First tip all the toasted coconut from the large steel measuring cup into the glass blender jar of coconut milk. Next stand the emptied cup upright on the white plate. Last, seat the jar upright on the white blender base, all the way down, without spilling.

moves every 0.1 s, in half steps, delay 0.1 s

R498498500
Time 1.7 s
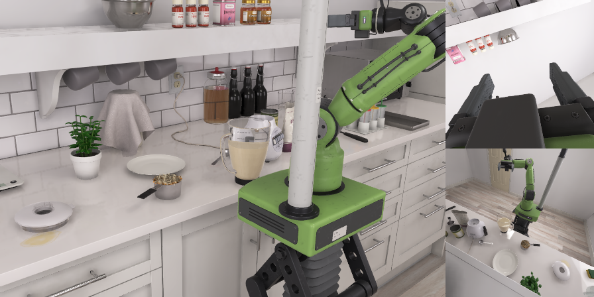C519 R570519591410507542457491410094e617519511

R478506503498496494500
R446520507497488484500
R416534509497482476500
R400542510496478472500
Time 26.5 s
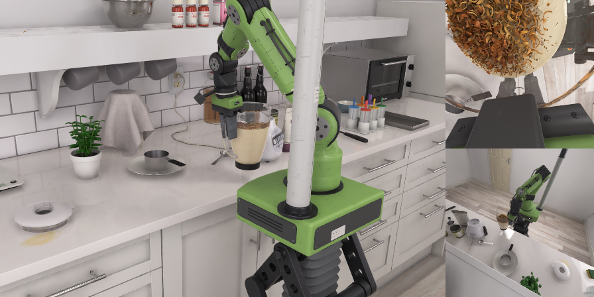C519 R508603599509599507563499422019e518507545

R525432547508484492500
R527430556508482492500
R528430568508484494500
R531432576508484494500
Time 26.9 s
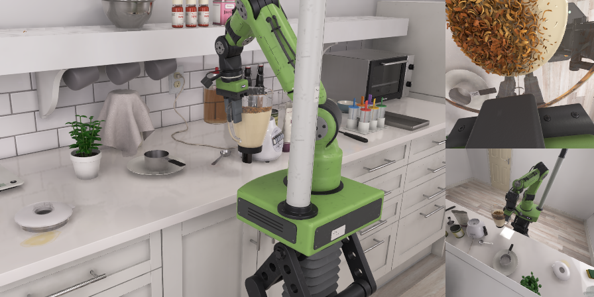C519 R512593608509599507571498429019e523506550

R531436582510484493500
R531440584510484493500
R531444586510484493500
R531448588510482493500
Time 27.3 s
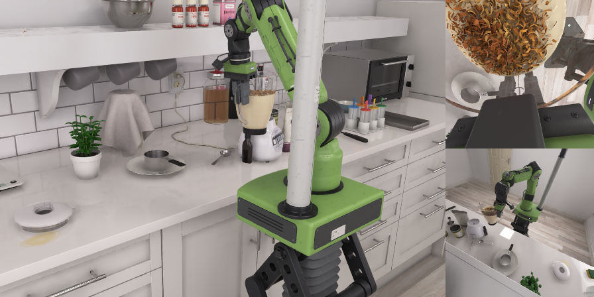C519 R518584624508599507578498438019e528509563

R531454586512484493500
R531460580512484493500
R528466570512484495500e544538574
R526470565512484495500e542542568
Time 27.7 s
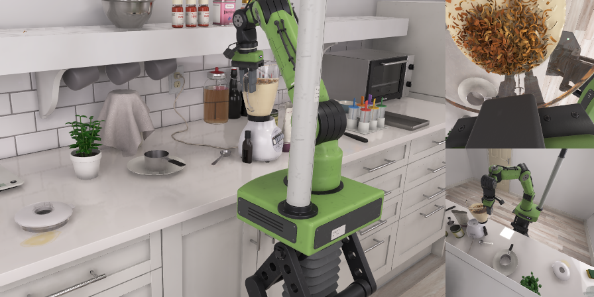C519 R525578642507599508586498449019e538516579

R525478555512486493500e535536548
R521482545510488495500e524526533
R516486533510488495500e517520523
R514486525512490495500e509512514
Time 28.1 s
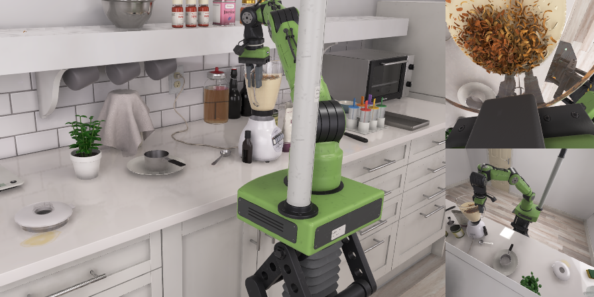C519 R529578651506599508590498457019e545524589

R507484516e500502500
Re496496494
Re494494492
Re493492490
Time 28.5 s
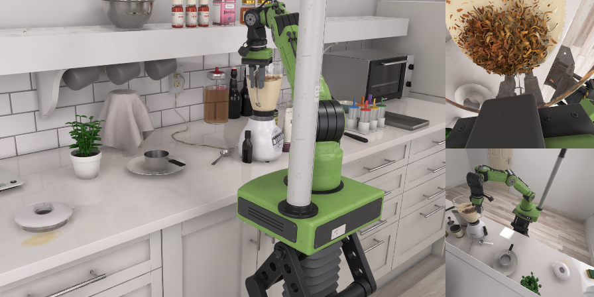C519 R531579653506599509592498460019e546525590

Re493492490
R500480502512500495500e493492490
Re493492490
R500478502512500497500
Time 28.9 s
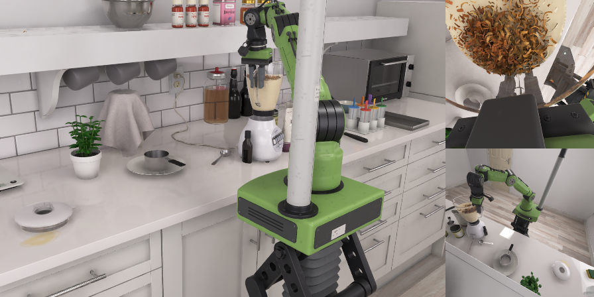C519 R531579653506599509592498460019e546525590

R500478500
R498484500514500495500
R494492498514500495500
R492494496514498497500
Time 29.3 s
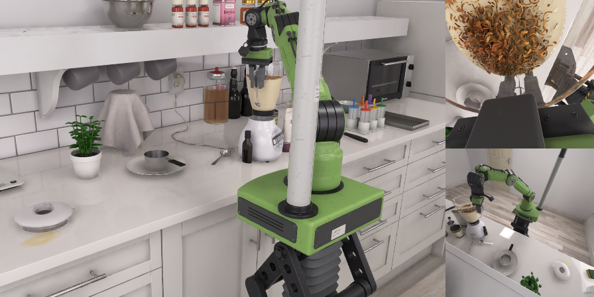C519 R530580653506599511592499460019e545524589

R496492498
R502492502
R502494502
R502498502
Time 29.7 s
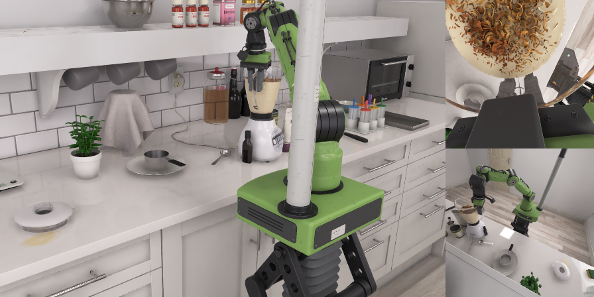C519 R530583653505599512592500461019e543524588

R500498502
R500500502510502495500
R500500502
R502498502
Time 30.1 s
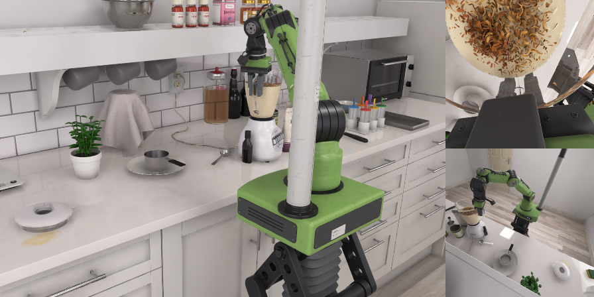C519 R530587652505599512592500460019e540525588

R502494502
R500488502510500493500
R500488502
hold
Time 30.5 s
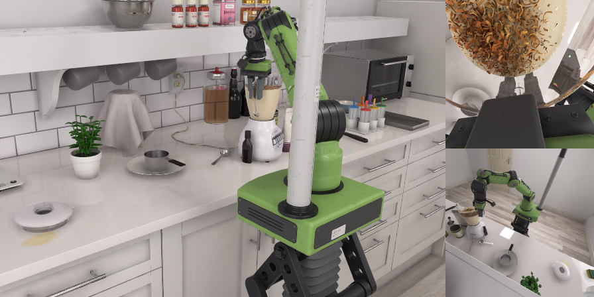C519 R530588652506599512592500461019e539525588

hold
R502502504498500500540
hold
R500502502
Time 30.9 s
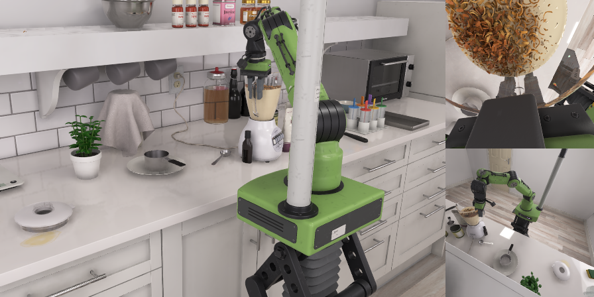C519 R530588653504599511592500461019e542527590

hold
hold
hold
hold
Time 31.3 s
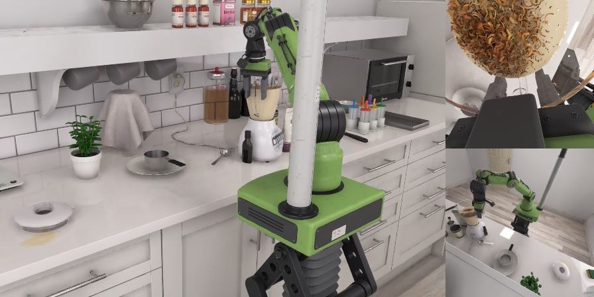C519 R530588653505599512592500460059e541527590

hold
R497498490
R493494476500496500500
R488484463504494500500
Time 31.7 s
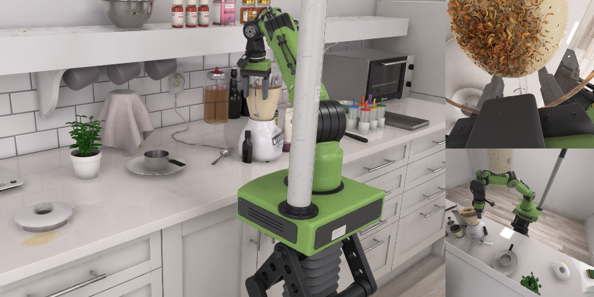C519 R529588652505599512592500461059e539525588

R483474453508492498500
R481462449514490493500
R481452451520486493500
R485446457522486493500
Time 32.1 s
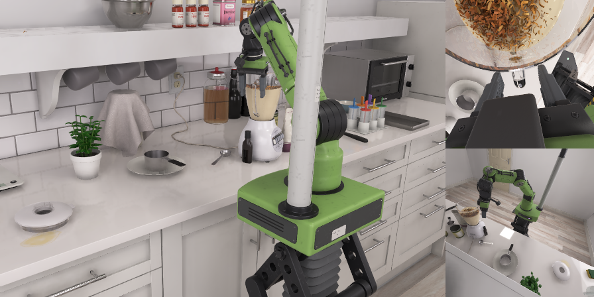C519 R525581642507597521595500469059e524517573

R490444463520488493500
R495458476514492495500
R499478490
hold
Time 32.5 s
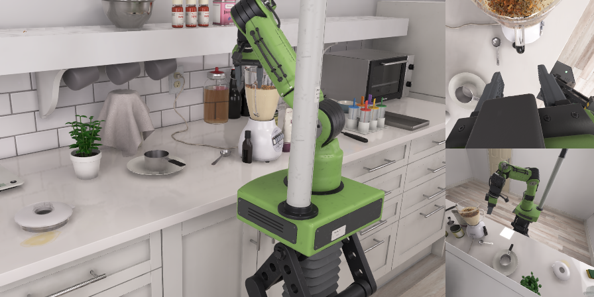C519 R523573637508594532597500475059e518513560

hold
hold
hold
R502498496
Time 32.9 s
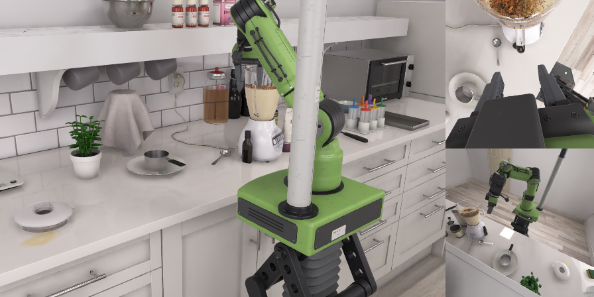C519 R523573637509594532597500475059e518513561

R502500496
hold
R502498498
hold
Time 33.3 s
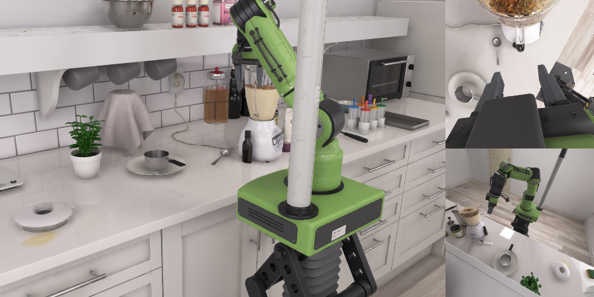C519 R523573637509595532597500474059e518513560

hold
hold
hold
hold
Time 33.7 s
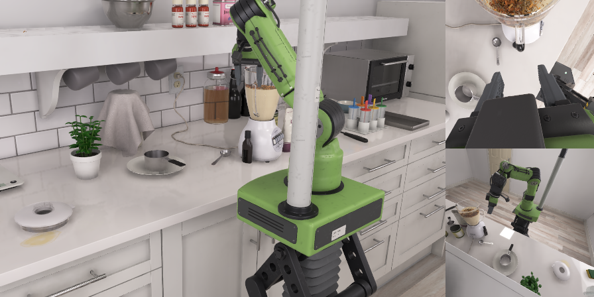C519 R523573637509594532597500475059e518513560

hold
hold
hold
hold
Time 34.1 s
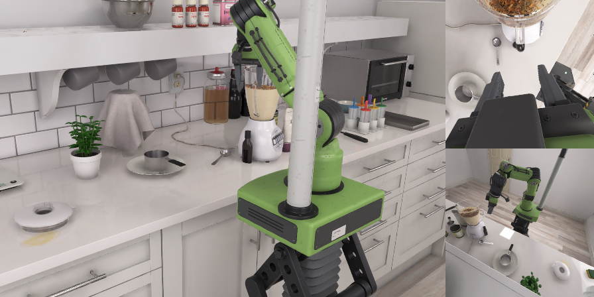C519 R523573637509594532597500475059e518513560

hold
hold
hold
hold
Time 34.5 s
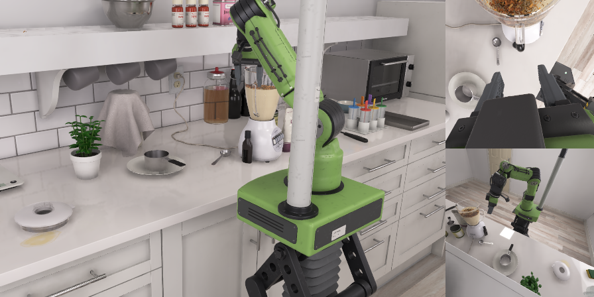C519 R523573637509595532597500475059e518513560

hold
hold
hold
hold
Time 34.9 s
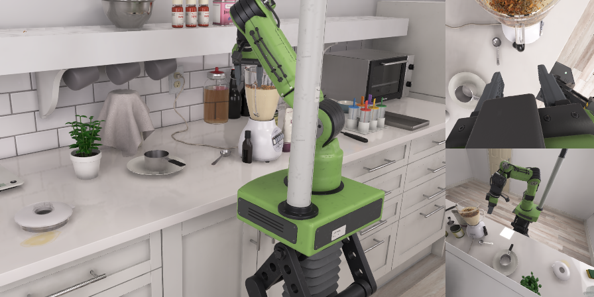C519 R523573637509595532597500475059e518513560

done
